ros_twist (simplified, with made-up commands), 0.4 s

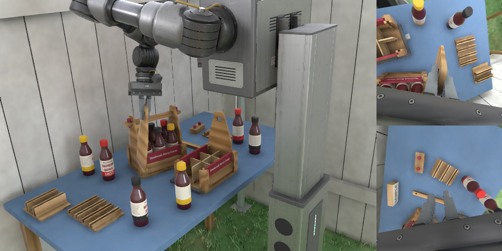R 501 -340 282, -1 0 -100, -84 -55 0, 18. L 387 192 296, -14 27 -95, 47 86 18, 8. Base. Camera -541 1003 741, 62 -69 -37, -76 -65 -5

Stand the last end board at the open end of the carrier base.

right_twist: {linear: {x: 0.000, y: 0.000, z: 0.000}, angular: {x: 0.00, y: 0.00, z: 0.00}}
right_gripper: {position: 0.018}
left_twist: {linear: {x: -0.166, y: -0.215, z: 0.019}, angular: {x: 0.11, y: -0.03, z: 0.71}}
left_gripper: {position: 0.000}
cmd_vel: {linear: {x: 0.000, y: 0.000}, angular: {z: 0.000}}
